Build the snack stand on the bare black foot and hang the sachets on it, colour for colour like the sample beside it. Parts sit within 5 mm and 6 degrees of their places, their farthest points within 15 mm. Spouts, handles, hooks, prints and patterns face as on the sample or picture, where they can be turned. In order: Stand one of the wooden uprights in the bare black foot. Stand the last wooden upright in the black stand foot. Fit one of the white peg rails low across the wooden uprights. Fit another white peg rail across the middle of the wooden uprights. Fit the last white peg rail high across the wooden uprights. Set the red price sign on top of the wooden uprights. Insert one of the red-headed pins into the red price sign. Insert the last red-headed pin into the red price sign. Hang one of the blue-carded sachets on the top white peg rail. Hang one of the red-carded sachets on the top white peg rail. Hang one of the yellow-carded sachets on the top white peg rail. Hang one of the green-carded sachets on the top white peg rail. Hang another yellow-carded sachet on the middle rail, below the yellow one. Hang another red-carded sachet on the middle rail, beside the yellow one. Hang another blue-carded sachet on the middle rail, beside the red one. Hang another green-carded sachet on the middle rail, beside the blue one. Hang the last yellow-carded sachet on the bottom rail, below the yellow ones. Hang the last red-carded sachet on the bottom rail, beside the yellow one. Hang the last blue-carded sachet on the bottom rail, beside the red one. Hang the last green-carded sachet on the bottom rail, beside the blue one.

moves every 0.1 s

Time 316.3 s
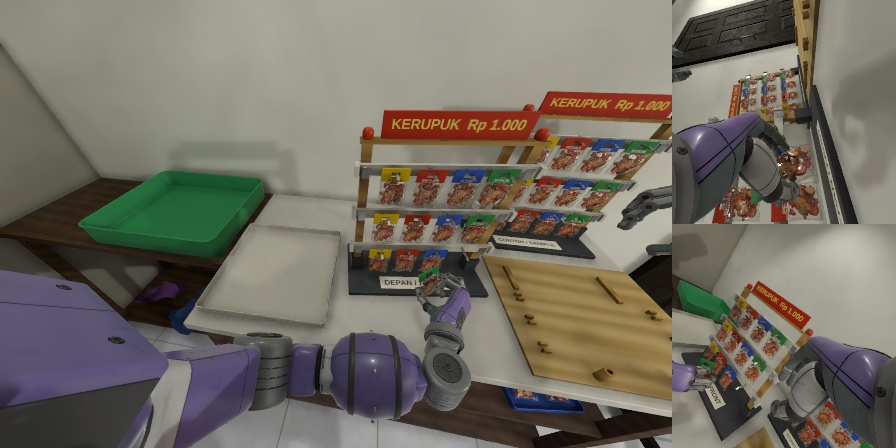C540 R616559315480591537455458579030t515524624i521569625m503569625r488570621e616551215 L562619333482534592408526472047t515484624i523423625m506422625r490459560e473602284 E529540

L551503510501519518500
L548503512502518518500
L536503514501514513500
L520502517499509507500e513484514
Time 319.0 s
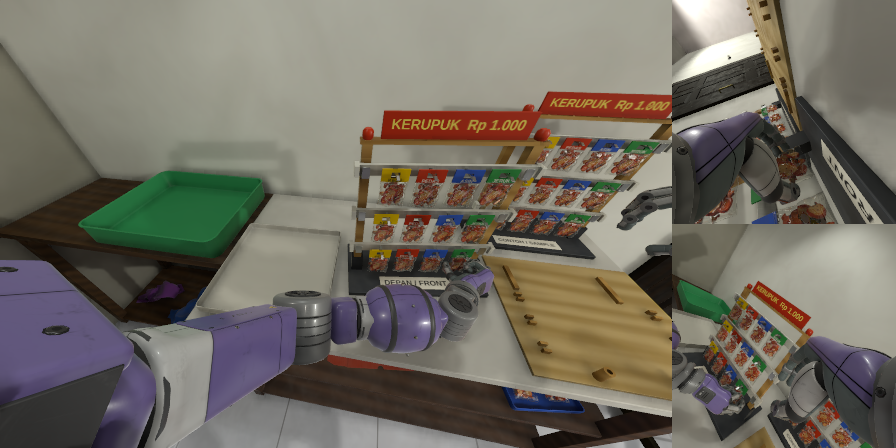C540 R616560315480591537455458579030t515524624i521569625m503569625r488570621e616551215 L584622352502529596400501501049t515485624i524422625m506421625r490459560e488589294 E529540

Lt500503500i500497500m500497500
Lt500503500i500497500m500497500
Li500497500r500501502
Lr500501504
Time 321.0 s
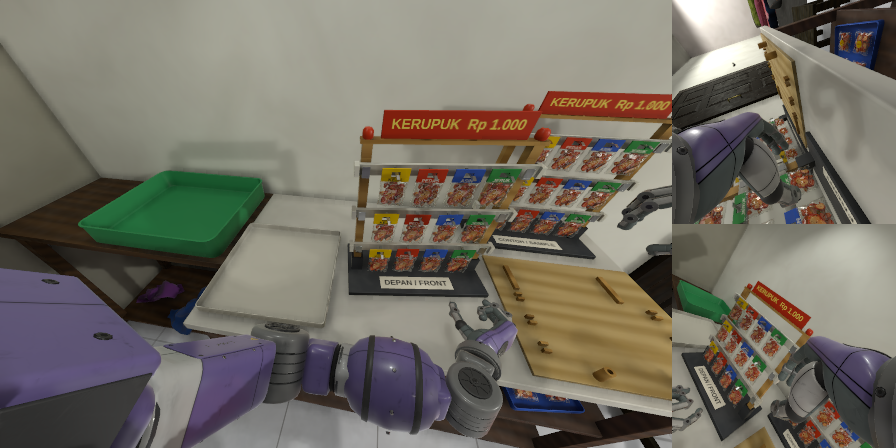C540 R616559315480591537455458579030t515524624i521569625m503569625r488570621e616551215 L576619319502529596400501502056t514489624i524418625m506417625r490460566e478600285 E529540

hold
hold
hold
hold
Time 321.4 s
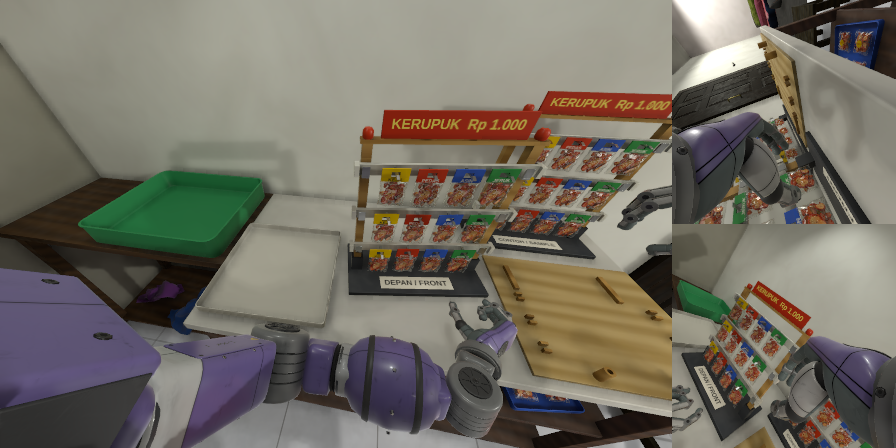C540 R616559315480591537455458579030t515524624i521569625m503569625r488570621e616551215 L576619319502529596400501502056t514489624i524418625m506417625r490460566e478600285 E529540

hold
hold
hold
hold
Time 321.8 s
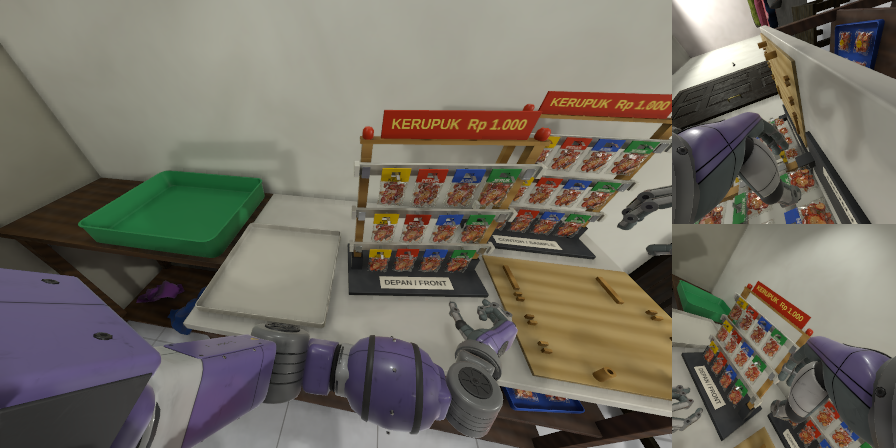C540 R616559315480591537455458579030t515524624i521569625m503569625r488570621e616551215 L576619319502529596400501502056t514489624i524418625m506417625r490460566e478600285 E529540

done
